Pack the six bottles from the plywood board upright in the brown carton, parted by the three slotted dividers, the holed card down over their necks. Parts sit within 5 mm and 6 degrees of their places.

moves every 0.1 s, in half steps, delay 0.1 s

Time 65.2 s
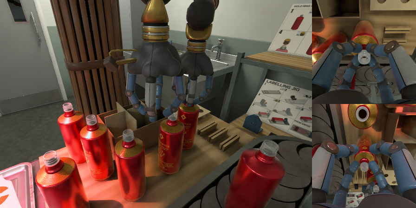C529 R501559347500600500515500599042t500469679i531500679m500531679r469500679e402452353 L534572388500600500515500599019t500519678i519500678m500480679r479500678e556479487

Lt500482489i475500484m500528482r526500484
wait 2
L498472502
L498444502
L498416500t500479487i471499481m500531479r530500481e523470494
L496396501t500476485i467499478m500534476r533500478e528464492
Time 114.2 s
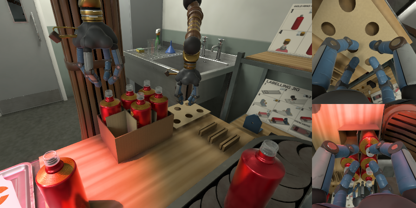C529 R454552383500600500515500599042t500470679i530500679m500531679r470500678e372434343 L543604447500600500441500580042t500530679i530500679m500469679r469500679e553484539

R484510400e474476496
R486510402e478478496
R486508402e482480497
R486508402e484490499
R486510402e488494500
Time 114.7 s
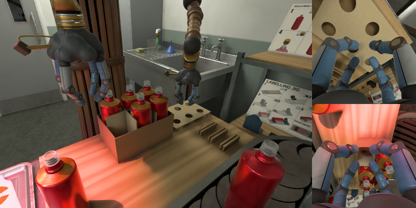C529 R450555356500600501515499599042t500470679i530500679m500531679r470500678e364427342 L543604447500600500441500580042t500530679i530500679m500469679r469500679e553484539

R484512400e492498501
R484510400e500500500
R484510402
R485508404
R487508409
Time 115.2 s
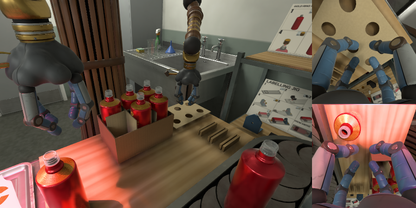C529 R446558329500600501515499599042t500470679i530500679m500531679r470500678e362427342 L543604447500600500441500581042t500530679i530500679m500469679r469500679e553484539

R489508429
R492506452e514508500
R496500475
R497498493
hold
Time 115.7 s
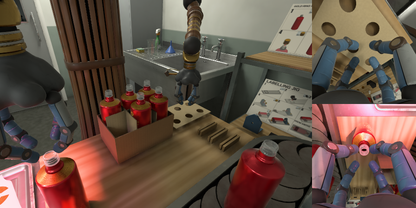C529 R445559314500600501515499599042t500470679i530500679m500531679r470500678e364429343 L543604447500600500441500581042t500530679i530500679m500469679r469500679e553485539

hold
R500516502498502500500
R499532504
R499540504498500500500
R498540502t500502500i498500500m500497500r502500500
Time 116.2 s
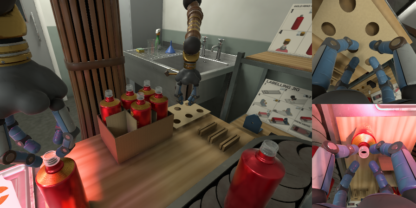C529 R445564314500600500516500599042t500470679i530500679m500531679r470500678e365432343 L543604447500600500441500580042t500530679i530500679m500469679r469500679e553485539

R498536502t500508500i492500500m500491500r507500500
R498530502t500511500i488500500m500488500r511500500e517522505
R498518502t500511500i489500500m500489500r511500500
R498504502t500506497i490500495m500489495r510500496
Rt500514491i479500486m500477485r520500487
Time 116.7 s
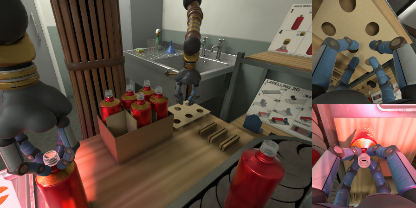C529 R445572314500600500515500599022t500479680i521500680m500521680r479500679e367437345 L543604447500600500441500581042t500530679i530500679m500469679r469500679e553485539

Rt500523484i467500475m500465474r532500476
Rt500519488i473500482m500473481r525501483
Rt500517490i476499485m500475484r522501486
Rt500516490
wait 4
R498494502
hold
hold
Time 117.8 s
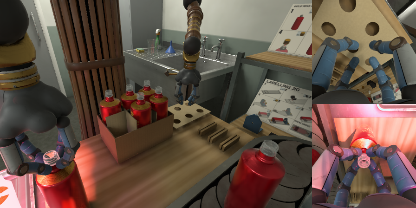C529 R445572314500600499515501599020t500480678i520500677m500520678r480499677e367438345 L543604447500600500441500580042t500530679i530500679m500469679r469500679e553485539

R500494502
hold
R498490502
R497470504
R499444506t500517490i477498485r522502486
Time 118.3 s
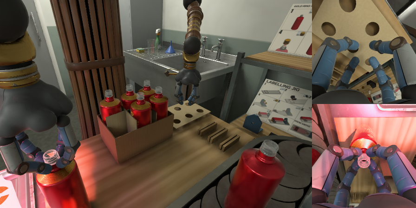C529 R445571314500600500515501599020t500480678i520500677m500520678r480499677e367437345 L543604447500600500441500580042t500530679i530500679m500469679r469500679e553485539

R505414519t500519488i473498482m500472481r526502483e486446488
R511400534t500522486i470498479m500468478r529502480e488434486
R516402549t500524484i466498476m499465475r532501477e492436489
R522414564e499448492
R528426578e509458493
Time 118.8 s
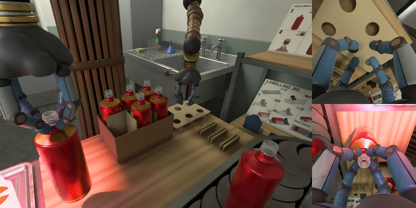C529 R448548323500600499516501599020t500480677i520500677m501520678r481500677e362422342 L543604447500600500441500580042t500530679i530500679m500469679r469500679e553485539

R532440586e521464493
R535450593e527474494
R537458597e533484495
R536464599e539490496
R535468599e543494497
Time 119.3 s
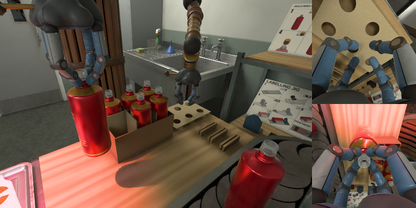C529 R459534349500600499516501599020t500480677i520500677m500520678r481500677e368412340 L543604447500600500441500580042t500530679i530500679m500469679r469500679e553484539

R535468597e545494497
R533470595e551496498
R526474577e545500499 Le506498491
R518482554e532504501
R508490526e518502501
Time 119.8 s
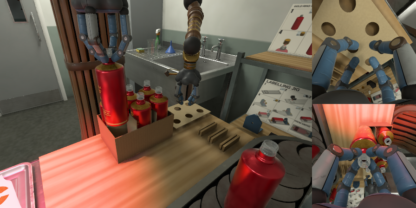C529 R467528370500600499516501599020t500480677i520500677m501519678r481500677e378411339 L543604447500600500441500581042t500530679i530500679m500469679r469500679e554485539

R499496508e508504501
hold
hold
hold
hold
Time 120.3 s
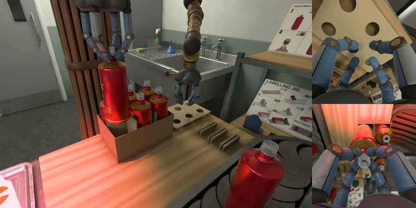C529 R468527372500600499516501599020t500480677i520500677m501520678r481500677e380412340 L543604447500600500441500581042t500530679i530500679m500469679r469500679e554484538

hold
R498498502
hold
hold
hold
